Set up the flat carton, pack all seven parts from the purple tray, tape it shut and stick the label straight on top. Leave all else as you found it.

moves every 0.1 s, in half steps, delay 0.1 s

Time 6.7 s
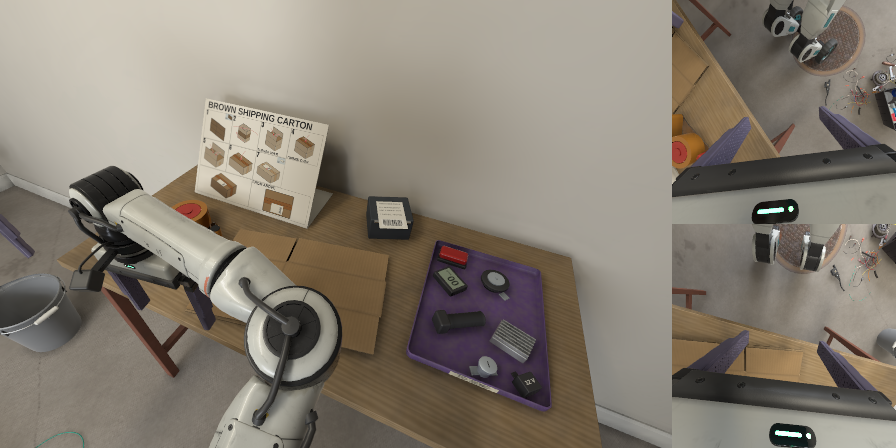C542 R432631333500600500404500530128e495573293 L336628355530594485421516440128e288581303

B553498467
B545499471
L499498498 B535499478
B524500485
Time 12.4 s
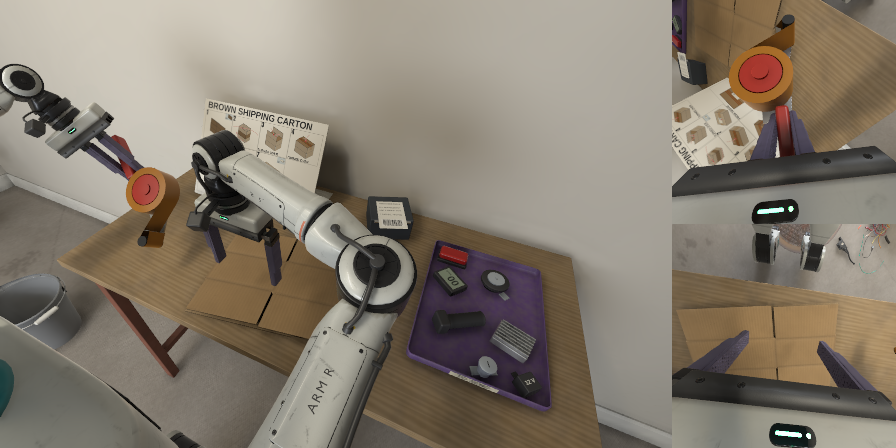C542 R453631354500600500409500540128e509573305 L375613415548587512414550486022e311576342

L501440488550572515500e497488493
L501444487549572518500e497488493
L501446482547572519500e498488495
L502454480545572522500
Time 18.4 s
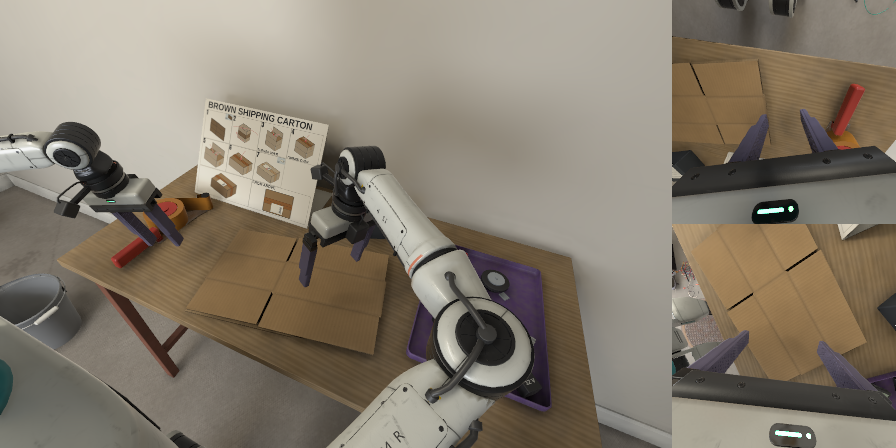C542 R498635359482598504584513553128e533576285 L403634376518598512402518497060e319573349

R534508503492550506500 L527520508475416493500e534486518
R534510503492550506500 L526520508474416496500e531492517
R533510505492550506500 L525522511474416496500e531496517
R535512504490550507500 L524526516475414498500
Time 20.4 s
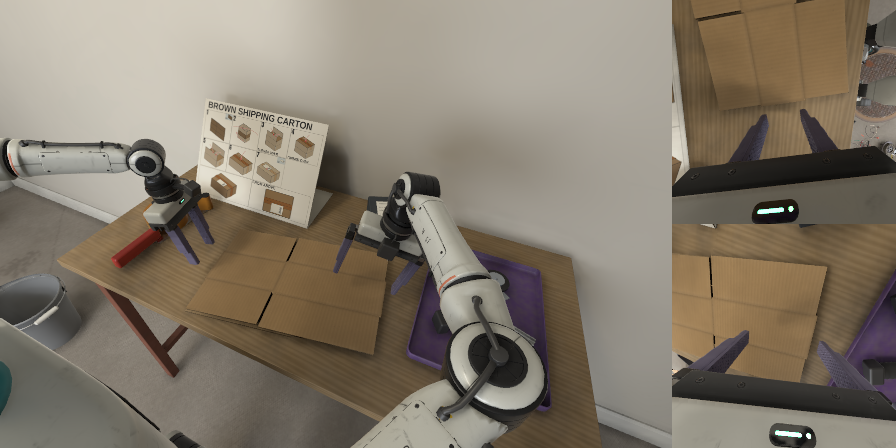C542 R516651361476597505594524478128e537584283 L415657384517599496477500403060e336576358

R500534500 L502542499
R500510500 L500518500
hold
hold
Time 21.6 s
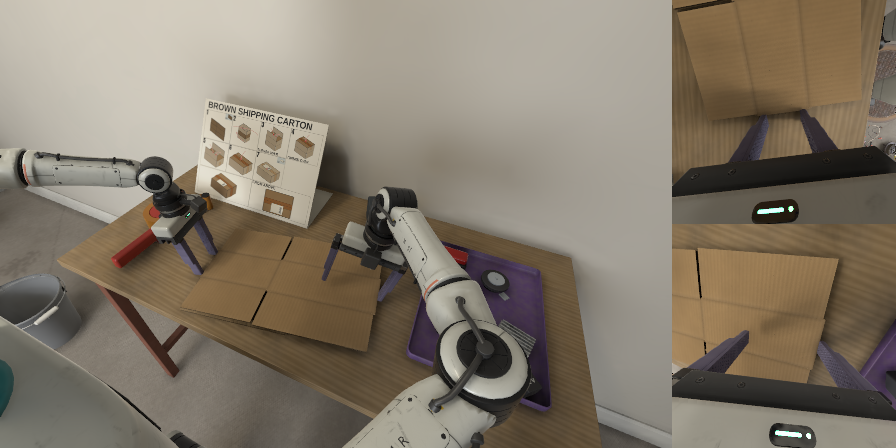C542 R509652362478597505595523477128e535584285 L415661385516599496477500403060e337577359

R478438505
R472432506 L510496498
R464428507 L512494497
R448424512 L517490495
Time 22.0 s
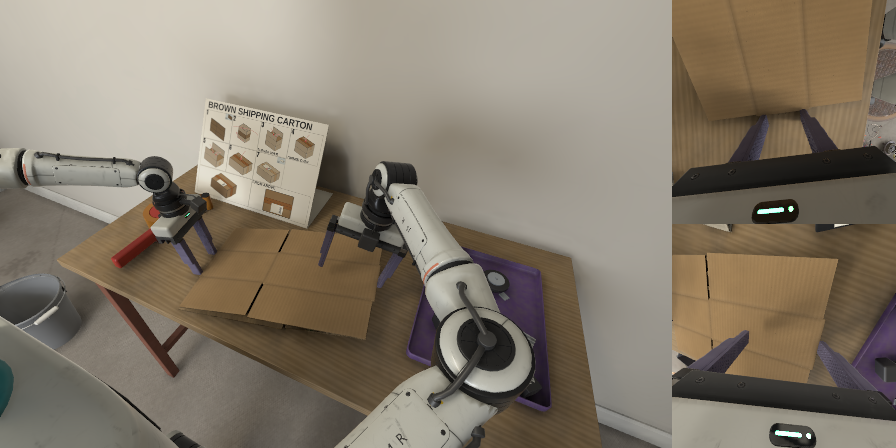C542 R505636363478598505595522477128e533577286 L415661384515599496477500403060e337577359

R437424515 L520486496499500492500
R431428517 L516488497496500480500
R421436519 L514490498492500466500
R413450521501498502500 L510490498491500460500
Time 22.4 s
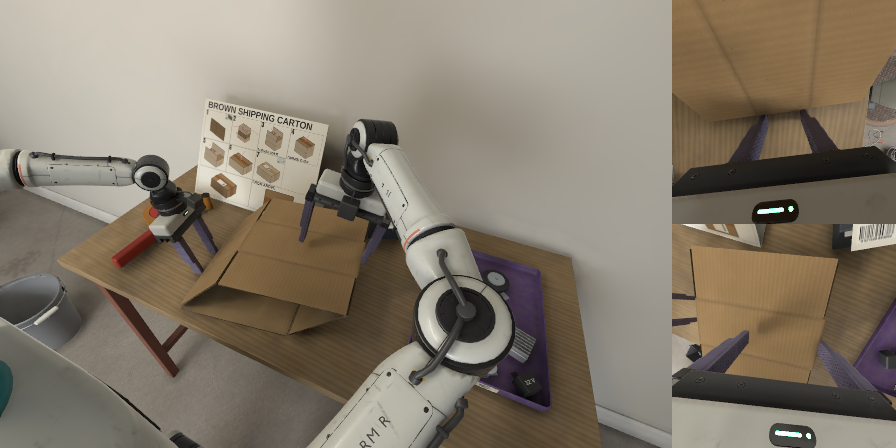C542 R491620367479598505595522477128e526570291 L416660384530595493477500403060e332580357

R411462521499500498500 L508492499491500458500
R407474523498500496500e435472537 L504492498491500458500
R405484522499500494500 L500492500491500460500
R407494521499500492500 L493490503492500462500
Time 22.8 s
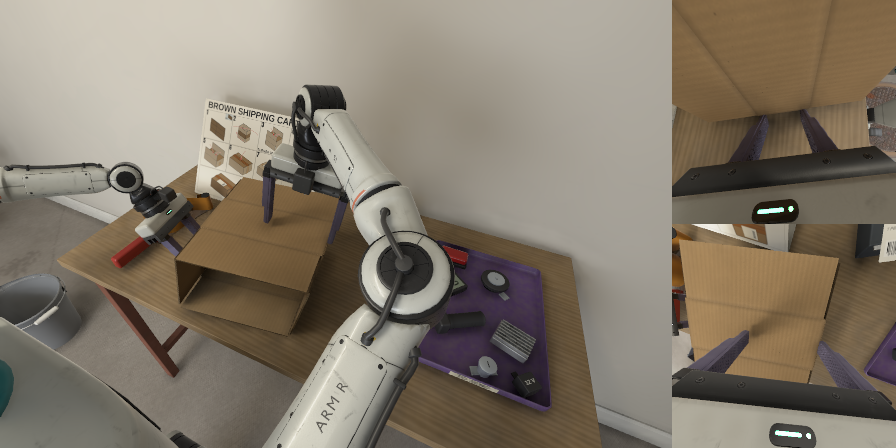C542 R472614371486599503596515477128e511563300 L416658384556582487477500403060e319588351

R413502521499500492500 L481488506492500466500
R424508520499498494500 L454478514493500475500
R434512518500498496500 L431464517496500480500
R439520516499500498500 L421454519497500488500
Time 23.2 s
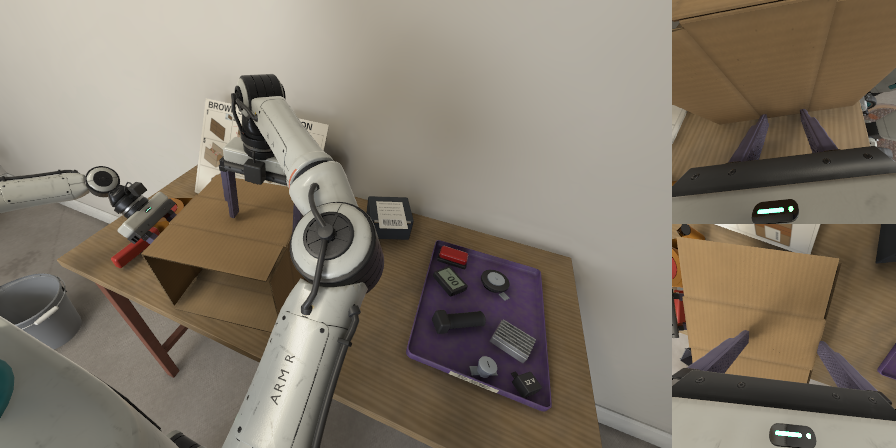C542 R458615374491600502597509478128e495562306 L407653386569570484477500403060e309593344

R437526516 L421452519498500495500
R437534516501500502500 L425448518
R439540516 L427444517e482486475
R443548514 L427444519
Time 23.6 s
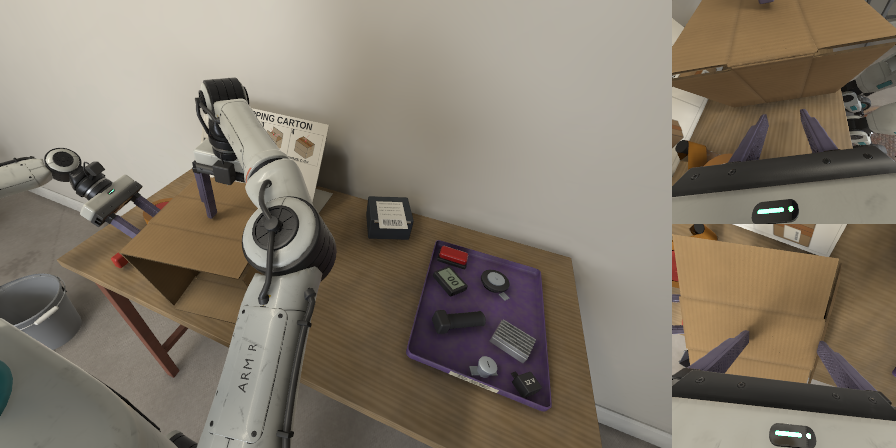C542 R444619378493600502597507478127e483565311 L390642390571568484477500403060e303592337

R449550513 L434448518
R470532511 L459468511
Le499510498
Le500518500
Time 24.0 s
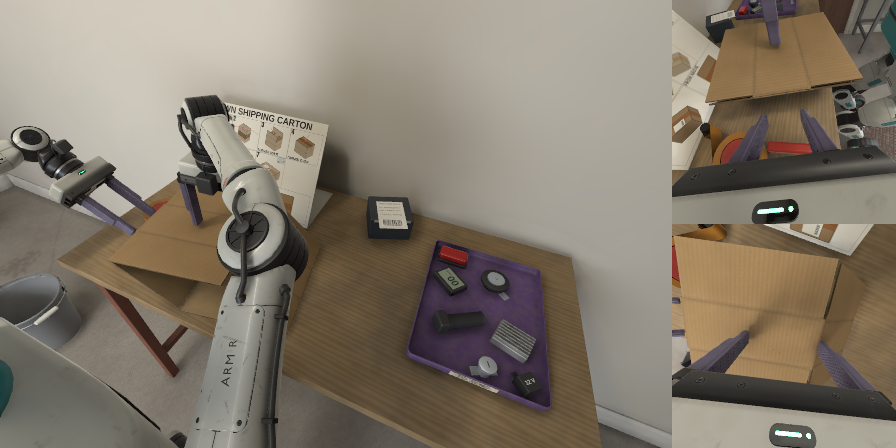C542 R437626379492600502597508477128e478569312 L381634393571568483477500403060e302591335

Re508500499 L502502499e500520500
Re504500500 Le500526500
R501502502
Re504500498 Le500516500
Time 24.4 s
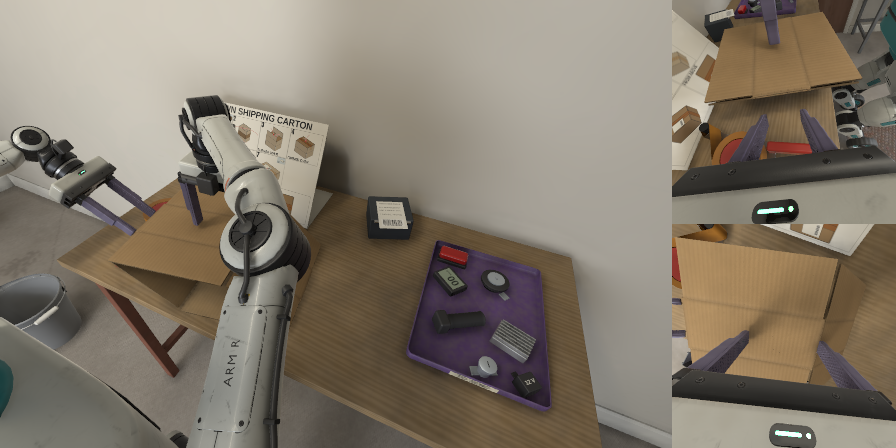C542 R437626379492600502597509477128e478569312 L381634392571568483477500403060e302595335

Le500522500
Le500522500
Le502520499
Le504522500
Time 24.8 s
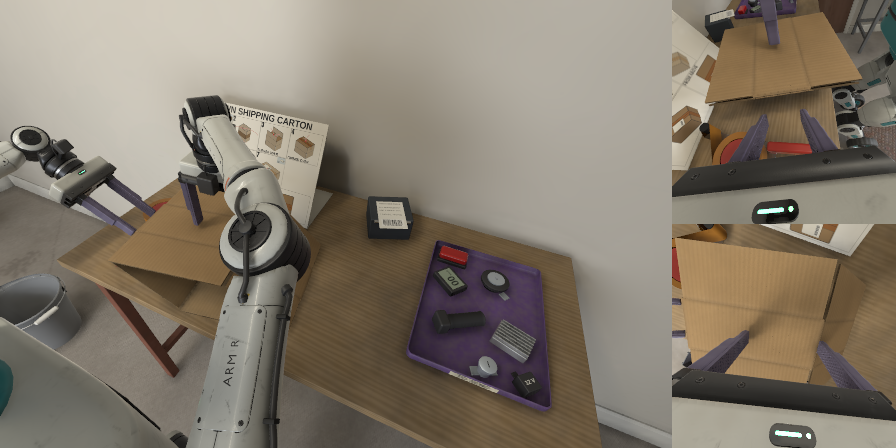C542 R437626379491600502597509477128e478569312 L381634392571568483477500403060e302597336

Le507542501
Le507538501
Le504524500
Le508528503
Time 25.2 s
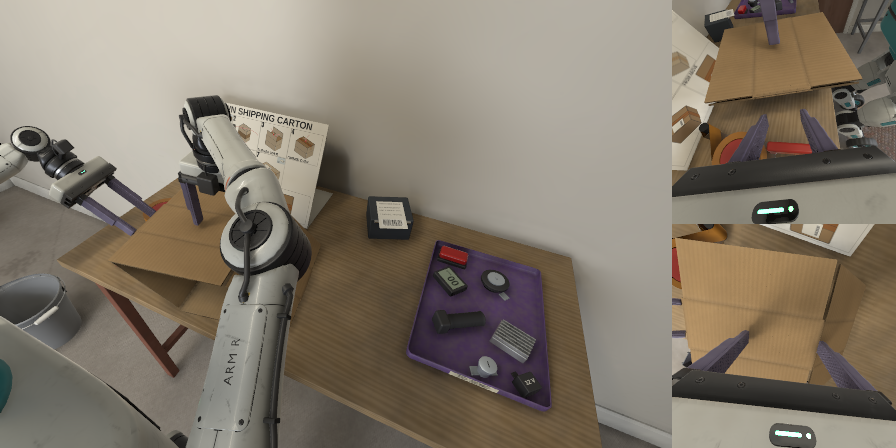C542 R437626379491600502597509477128e478569312 L381634392571568483477500403060e304604336

Le511532504
Le512534503
Le515538504
L500500500502500499510e518540505
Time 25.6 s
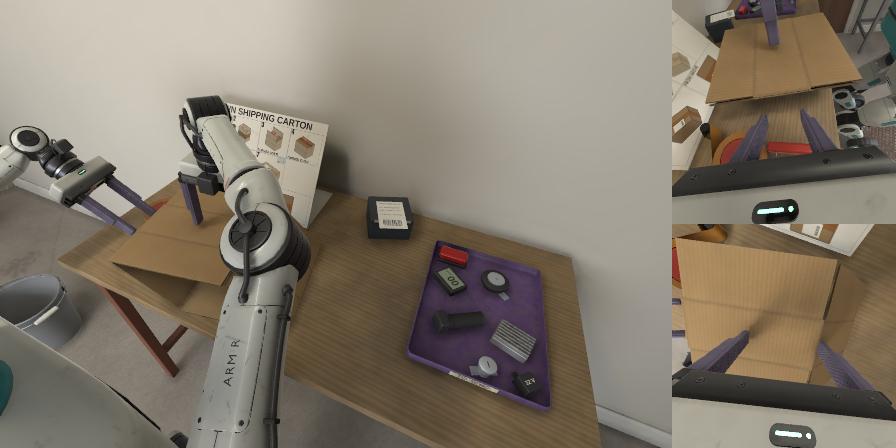C542 R437626379491600502597509477128e478569312 L381634392571568483477500403060e306612337

L501498502516508493500e502528490
L501494502534516487500
L499492503543518483500
L499490503545520483500
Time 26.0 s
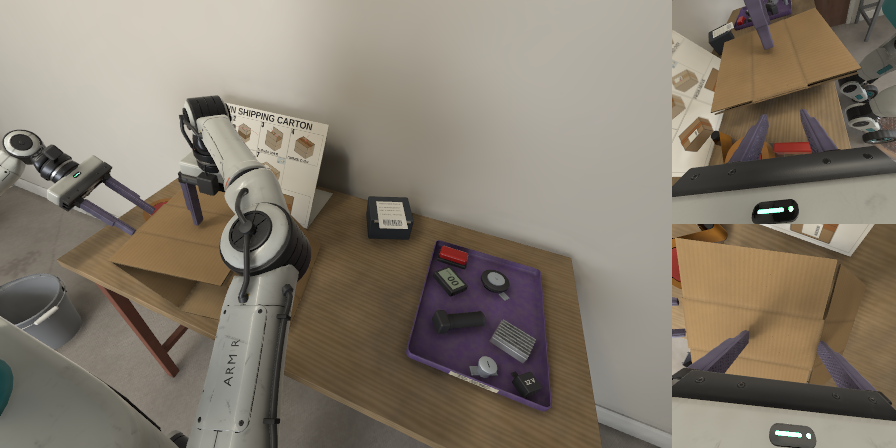C542 R437626379491600502597509477128e478569312 L381633393576565491469523408070e304615333

L499492503545520483500
L501490502545520483500
L501490502545520483500
L501490502545520483500
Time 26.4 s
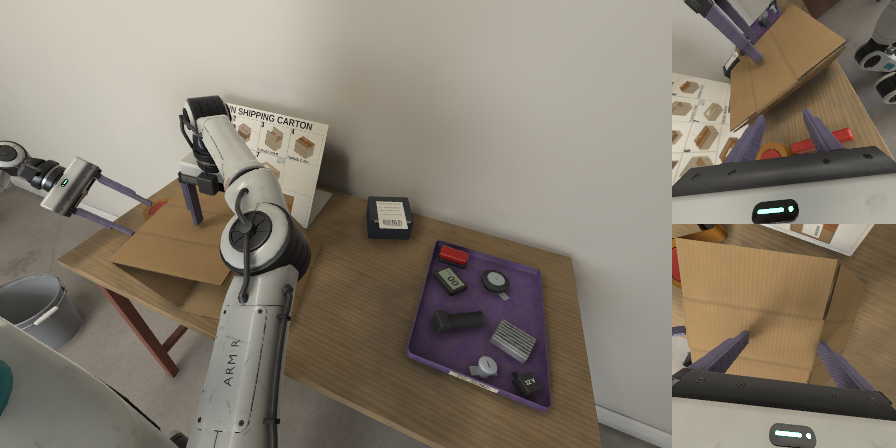C542 R437626379491600502597509477128e478569312 L381631393584554501461561430070e301618327

L500492500543520483500
L500490500543520483500
L501490497545520483500
L501490497545520483500
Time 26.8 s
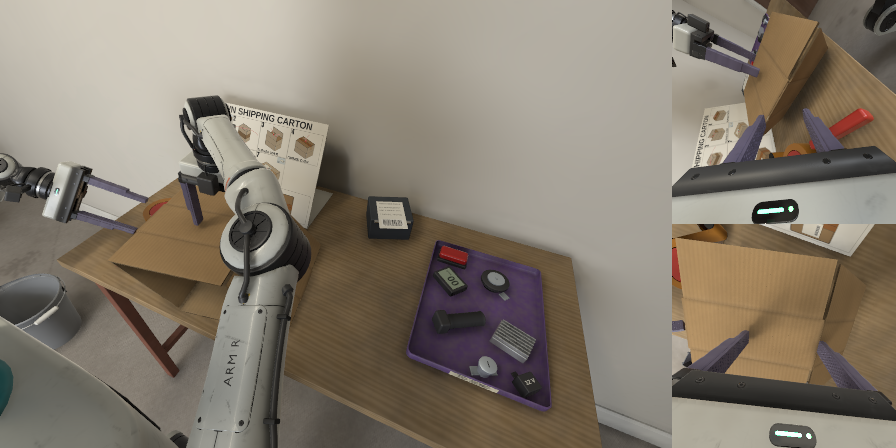C542 R437626379491600502597509477128e478569312 L381629393591542504463584461070e303628323

L499490498543520483500
L499488498543520483500
L499488498545520483500
L501490497543520483500
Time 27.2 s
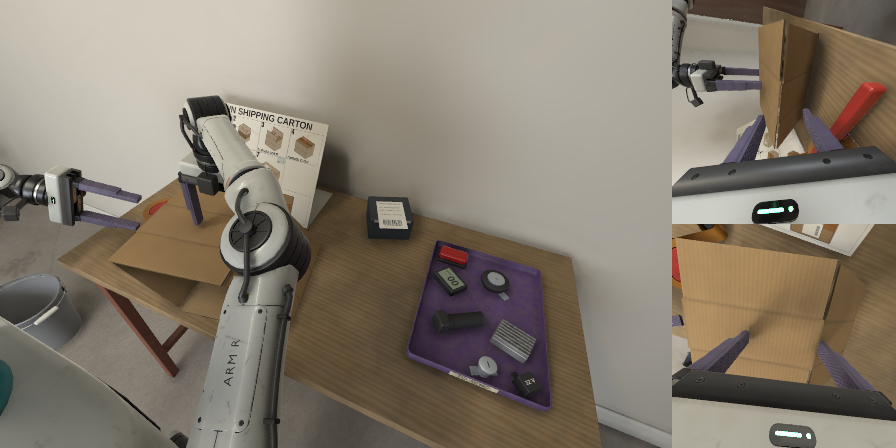C542 R437626379491600502597509477128e478569312 L380626393595530503470595493070e309636323

L501494497527512488500
L502498499509504496500
L504500498
L504500500
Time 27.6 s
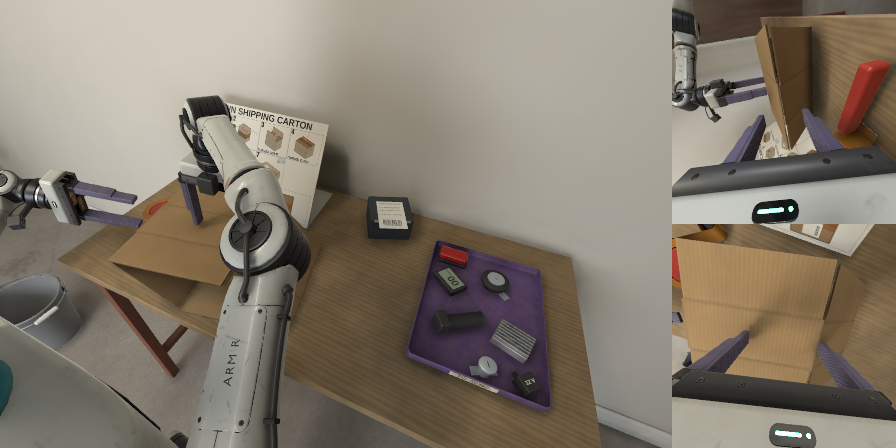C542 R437626379491600502597509477128e478569312 L381625392597525501475597506070e311639323

hold
L503500501
L504500498
L504500498
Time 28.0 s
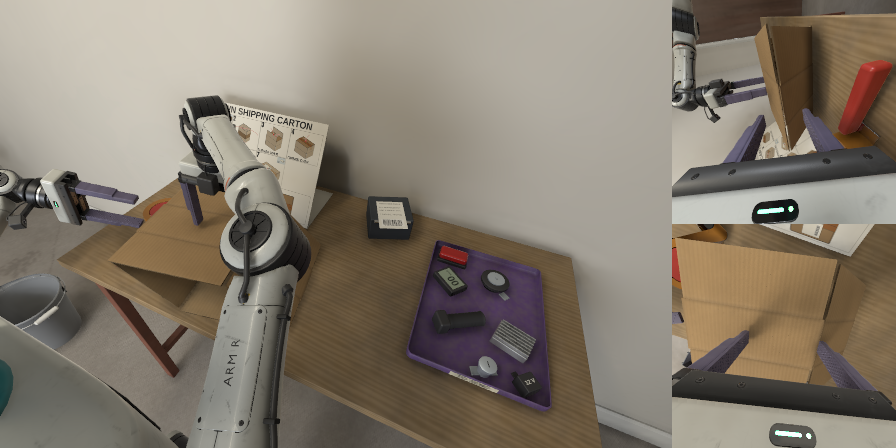C542 R437626379491600502597509477128e478569312 L381625392597525501475597506070e311639323

hold
R504498500 L506500499
R536478493 L524502494
R575454482 L544504490
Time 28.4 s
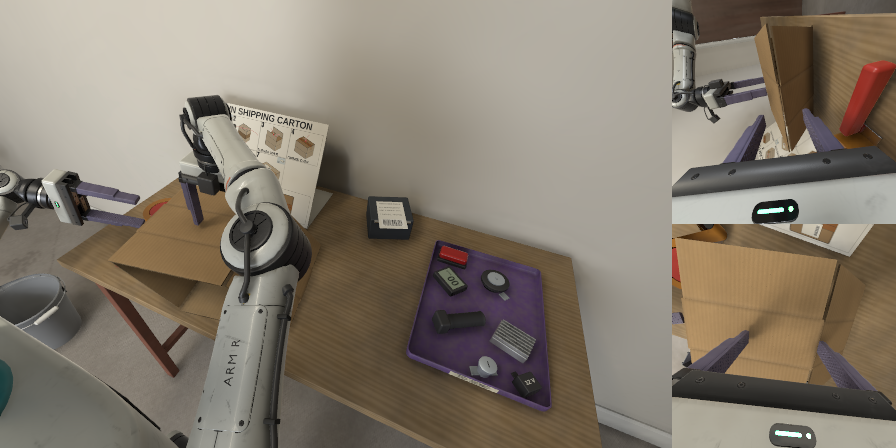C542 R442622378492600502597509477128e481567312 L385626391597525501475597506070e312639323

R601448476 L563504484
R604458474500500504500 L571502482
R604462474501500508500 L567504484
R604462474500500511460 L560504487
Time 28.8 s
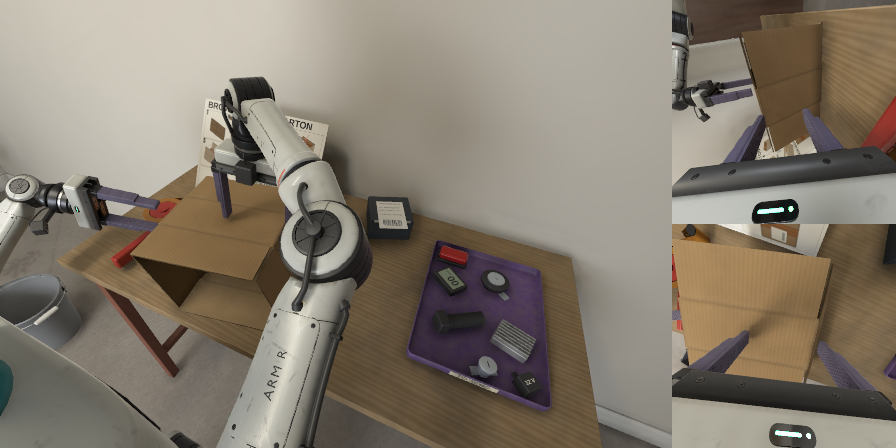C542 R465613373487599504597513478128e501562304 L400627388597525501475597506070e315643323

R601468476504502520460 L545504489
R599476476508506529460 L534504492
R601484476511508541460 L527502492
R599490476513510549460 L522502495
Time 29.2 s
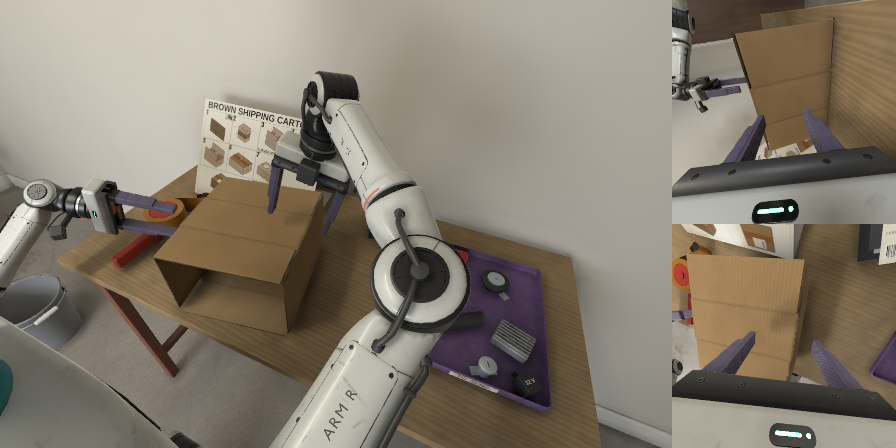C542 R485608368467594510591534476088e524566291 L406627386597525501475597506070e317645324

R595500478515510555460 L518502496
R589510479518510556460 L515502495
R579532481519512559460 L515502495
R569552483523512562460 L516502497
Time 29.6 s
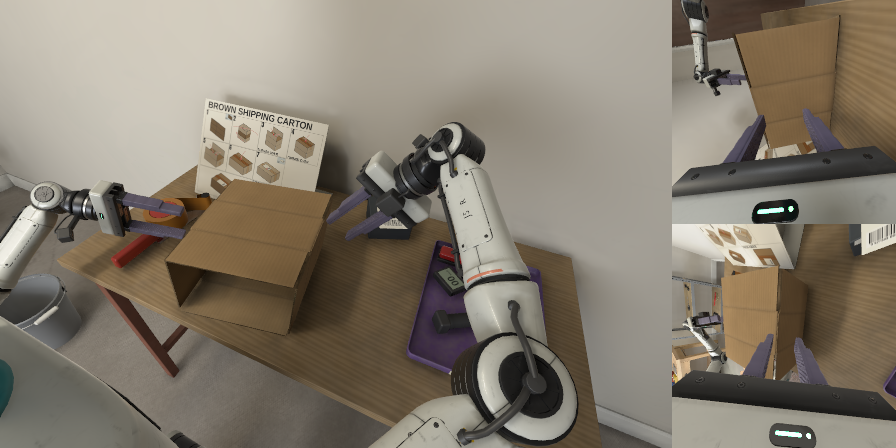C542 R506612363429565528561576477009e542583274 L411628385597525501475597506070e318646324

R568564486526512565500e535602435 L516502497
R566564486525512563500e516592452 L514502496
R544542490517508538500e505558476 L508502499
R515514495e499524494
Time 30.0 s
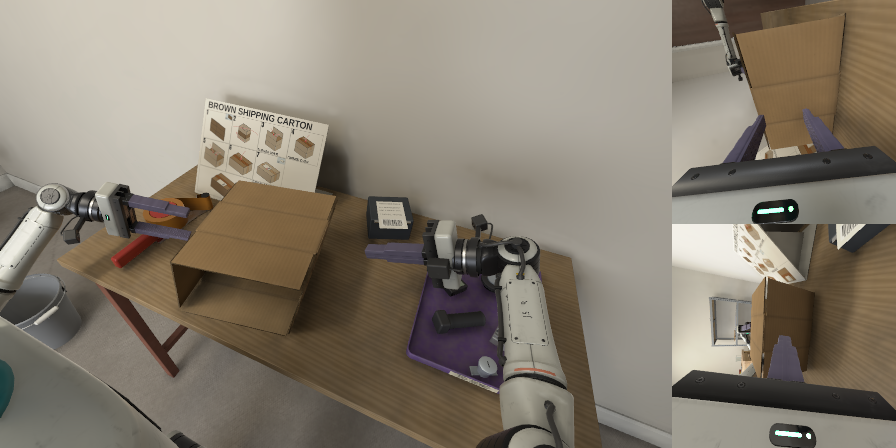C542 R517623361414532540529595487000e547602264 L413628385597525501475597506070e319646324

R498498501501500502500e499504503
hold
hold
hold
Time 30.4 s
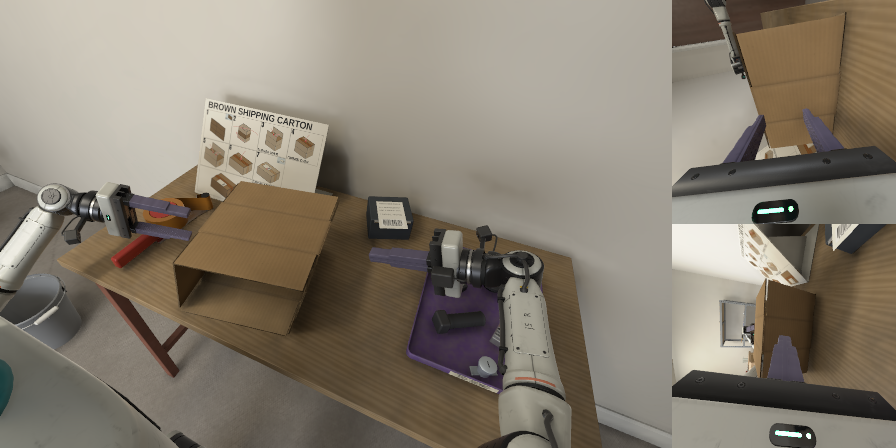C542 R517623361414530541528595487000e547602264 L413628385597525501475597506070e319646324

R453524516502498505500 L517504495
R410546535505498511500 L536508488
R398556540505500511500 L543510488
R406546535505500511500 L541508489
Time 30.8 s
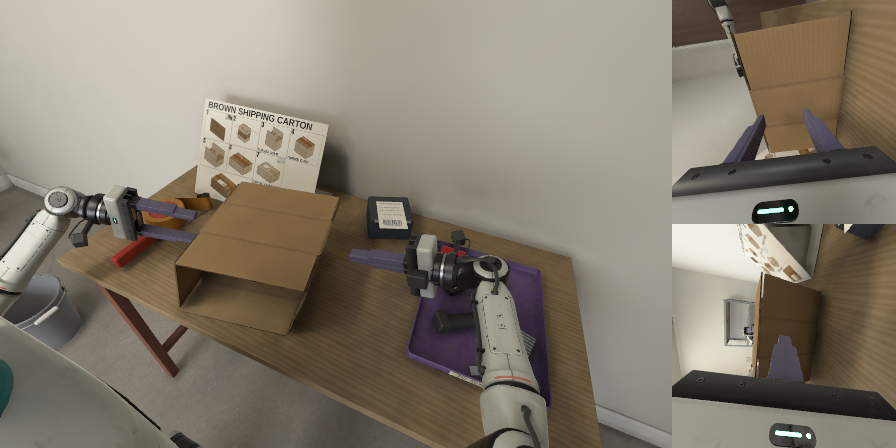C542 R502631366412524541522597490000e545609266 L419630383597525501475597506070e322648325

R427524523503500507500 L537508490
R455502513 L534508494
R475486507 L525498493498498495500
R479478503 L519488494497500488500
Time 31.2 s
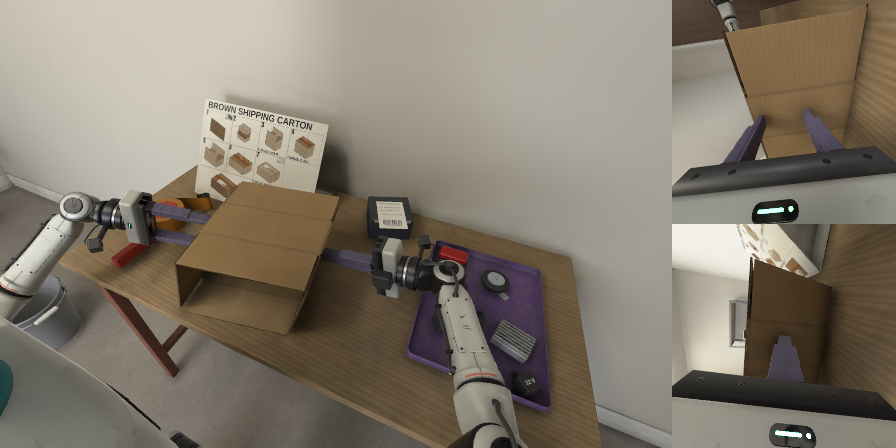C542 R492633370412521542519598491000e543612267 L426631382597524502476597505070e324649325

R477466501 L518472492494502476500
R476458500 L516458493491502469500
R474458500501498502500 L517454495484500472500
R475460502 L519456498476502480500
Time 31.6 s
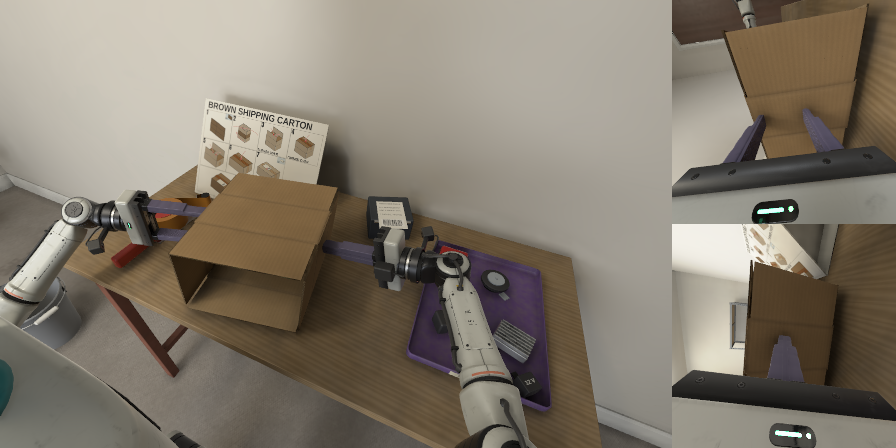C542 R493626370412521543519598490000e544609266 L426623382600507501493600499070e328653323

R476462500501500502500 L520462502466504493500
R478466499503502501500 L524468505456506504500
R478470494503506501500 L527472506452510510500
R478474490500508500500 L528476505453512512500
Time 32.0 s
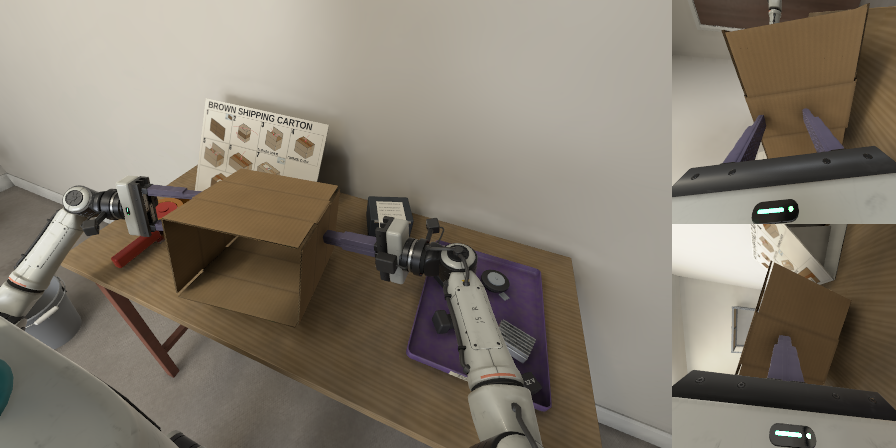C542 R493619370414521547519598490000e546606263 L427616385600508494491595470070e328648331

R478476485500508500500 L530482504454514514500
R479480481501510502500e512488462 L532486503454516516500
R480486478501512502500e511490456 L534490503455516517500
R479490477503512501500e509490457 L535492500455516517500
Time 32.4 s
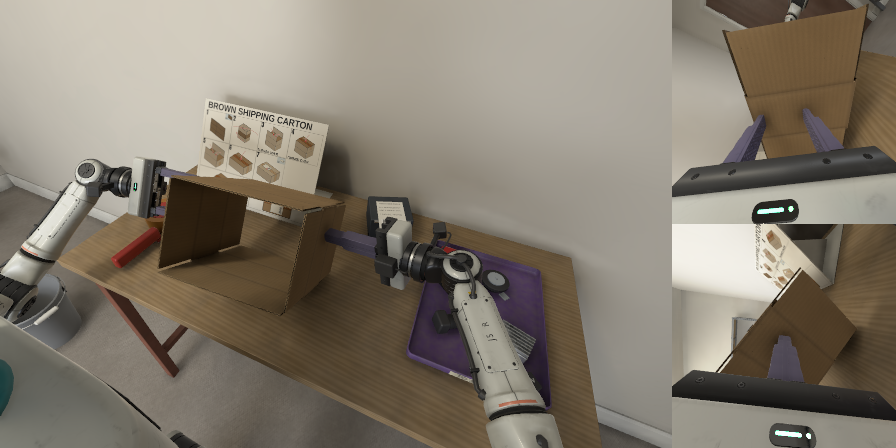C542 R495615365420522556518598487000e549603253 L430612388597515480476578442070e333638344

R479494477503512501500 L536498497455516517500
R479498477501512502500 L538504497456516519500
R480506478501512502500 L537510495457516521500
R480514478501512502500 L536516493458514523500
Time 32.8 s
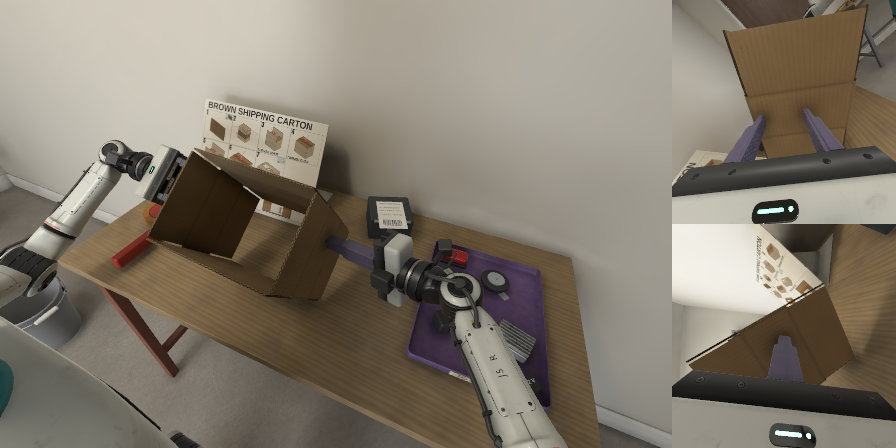C542 R495615360427521565516598486000e551602241 L434612389591520463458551425070e342630353

R479522481501510502500 L535526491458512525500
R478530485501506502500 L533532490459512527500
R478538490501504502500 L530540489459510527500
R480540494500504500500 L528546490461508526500
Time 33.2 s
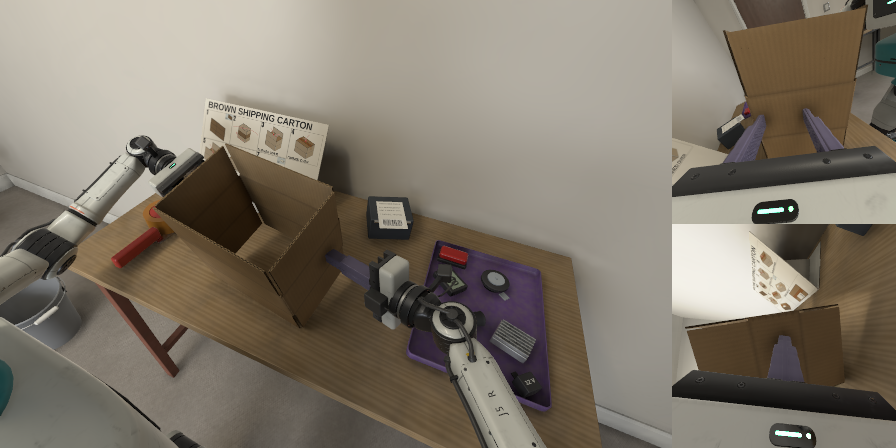C542 R496622355433521571514598484000e550602233 L437619390583522449445517418070e352624358

R477538497502502499500 L524544490471504519500
R477532501 L521536489485502511500
R477518503 L519524488
hold
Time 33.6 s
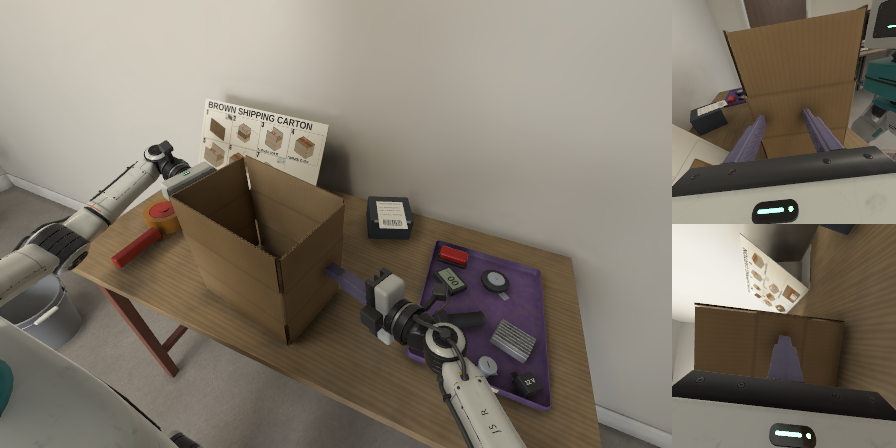C542 R496628354435521573514598485000e550604231 L438626390580522444442500418070e357623359

L520506487501500502500
hold
hold
R497506493 L501504502
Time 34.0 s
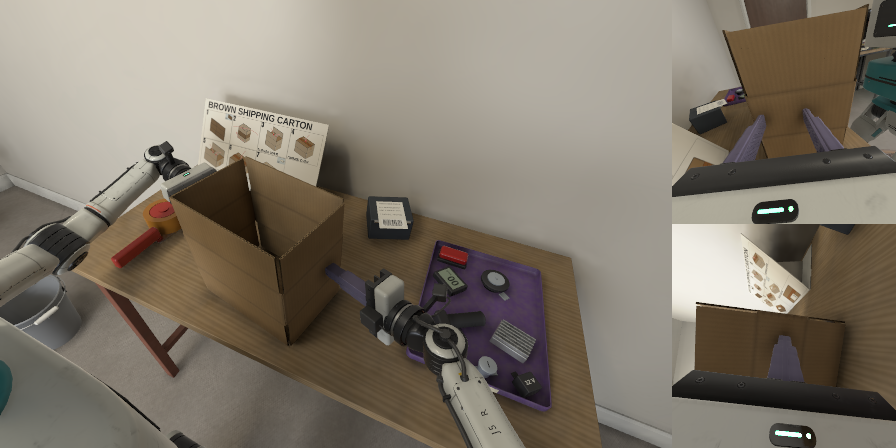C542 R496628354435520573514598485000e550604231 L438626390580523444443500418070e356623359

R515504478498496501540 L484498514500502500540
R526496475495500502540 L476470519504500500540
R523484477491502504540 L478442514511500500540
R512476482486502508540 L487414506522504499540
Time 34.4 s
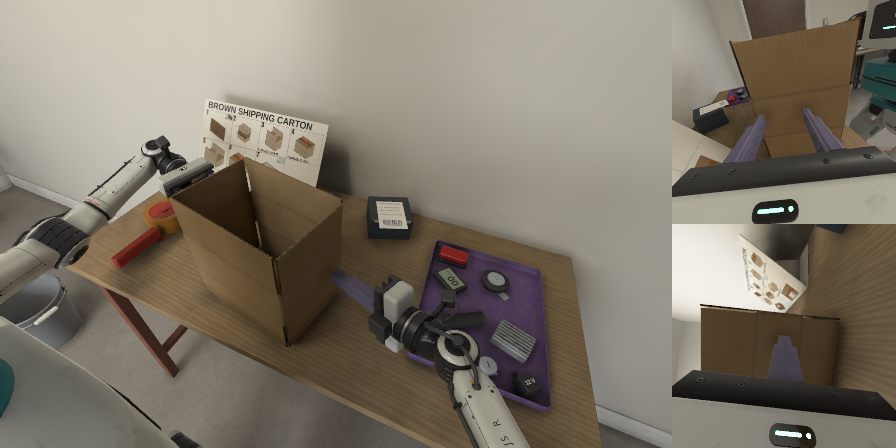C542 R500626349434522571511597480030e550602227 L434618393579526444441505419093e356618361

R504474485480502513540 L496398500531508497540
R500472485469504518536 L498390496542510497524
R497472484461506521500 L499392494549514496500
R498472486460506524500 L502392490553516496500
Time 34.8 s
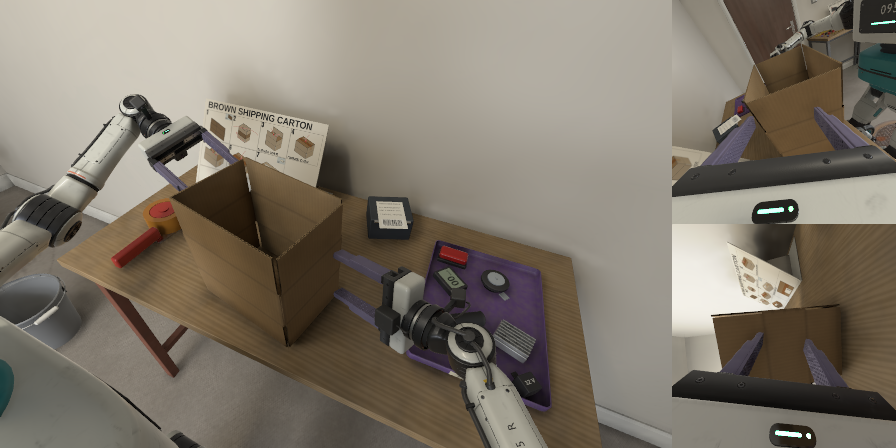C542 R500621346433529568499592460076e550598225 L434597392576539448436528429118e358603365

R498474486458508525500e503494503 L503392488554520498500e513392505
R498474486458510523500e502484505 L502394484552522499500e514378498
R496474486459510522500 L502396484550522500500e524378485
R498476490466508517500 L504416483539520500500e523394479
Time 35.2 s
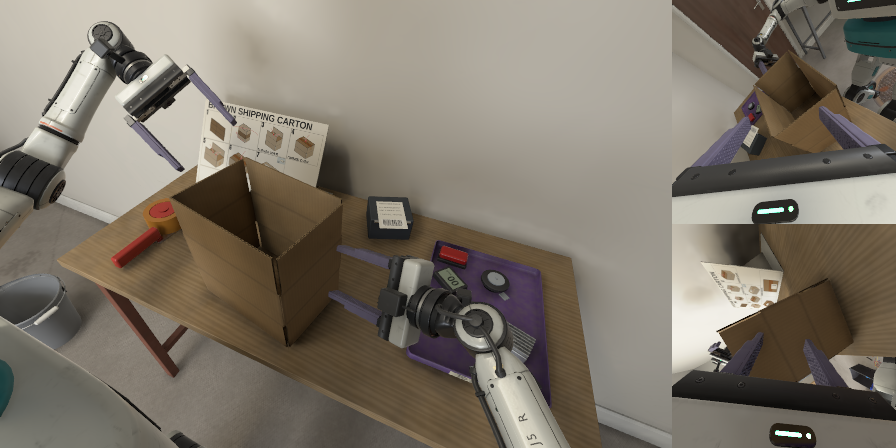C542 R499615343432537563481574435076e550595226 L434573389568558456427552456128e363578364

R498484490473506512500 L504436483531516502500e514410477
R497484493479506511500 L504446485527516501500e512416468
R496484491475508513500 L505448481529518501500e514416463
R497478488465512515500 L509452466540526502500e512428462
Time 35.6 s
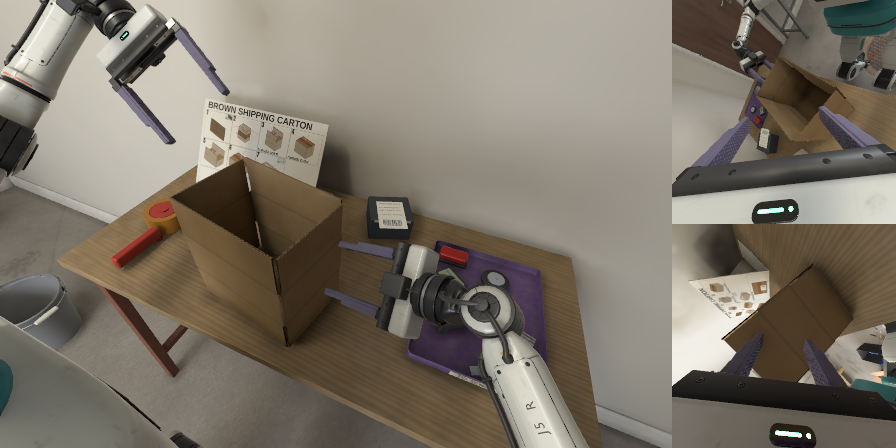C542 R499611341431544558469554422076e550593227 L435559384561570463421559484128e366558357

R495472485458516518500 L511472456548532505500e496450471
R494470485456516519500 L513520455547536508500e468484492
R493472488458516518500 L512562462543536509500e451514508
R490476491461516515500 L508592473537536510500e453530516
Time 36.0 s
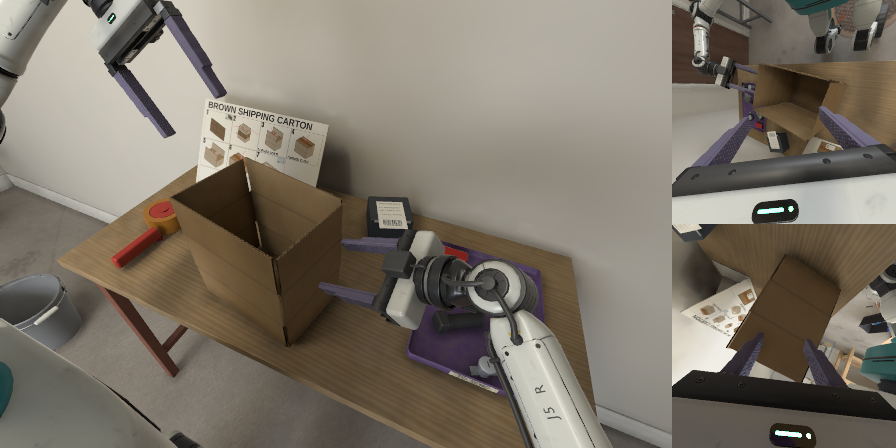C542 R498605338431551551455525414076e551590231 L438563376549583474419554522128e361554354

R485478491464516513500 L506608484533534510500e458540518
R482482495472514510500 L505618491525526507500e461546521
R478488501479510507500 L505616496518520505500
R483494501487504506500 L501580497511512504500
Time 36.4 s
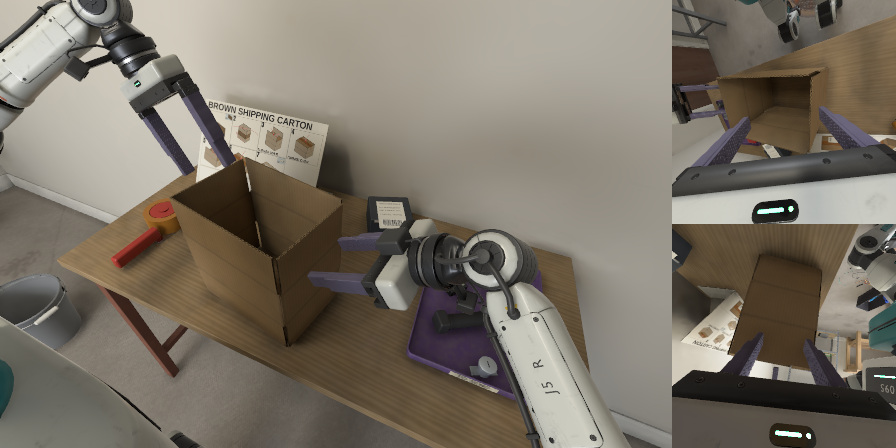C542 R493601337432557546445501417076e551587235 L439590373538591483424541550128e353563358

L502532499
hold
R500500500 L500500500
hold
R482500510500502500500 L511500491500502500500
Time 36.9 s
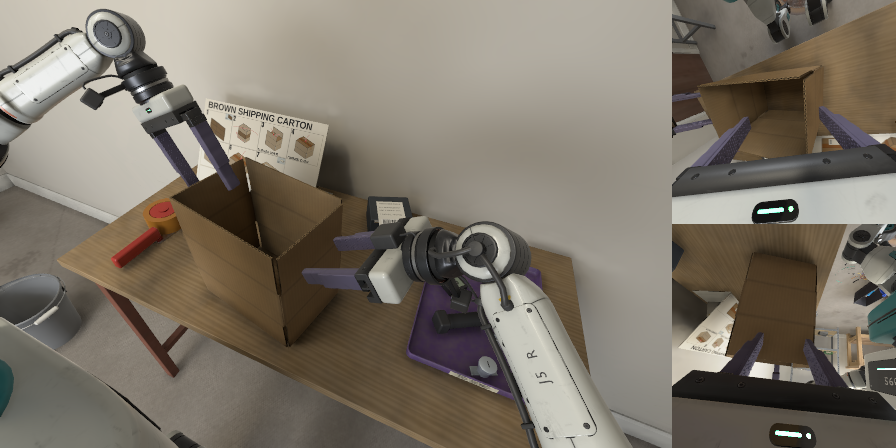C542 R493601337432557545445500417076e551587236 L439592373538591484424541550128e352565359

R458500523 L528498479
R446504530498502495500 L540504472500502500500
R447510534493502490500 L547510467501502502500
R451516532493500488500 L548522466502500505500e534490498
